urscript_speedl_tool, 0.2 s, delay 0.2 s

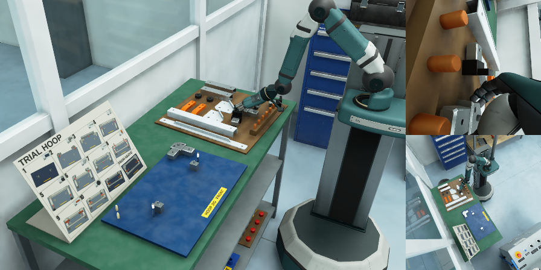R 212 896 1573, -15 78 61, -97 0 -24, 66, tips 15 6 124, 21 87 125, 4 87 125. Base. Camera 1746, 0 55 83, 100 -1 0

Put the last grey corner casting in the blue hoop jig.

speedl(in_tool([0.000, 0.000, 0.000, 0.00, 0.00, 0.00]), a=5)
rq_move(111)
set_thumb([0.001, -0.005, 0.000])
set_index([0.000, 0.000, 0.000])
set_middle([0.000, 0.000, 0.000])
set_base([0.000, 0.000, 0.00])
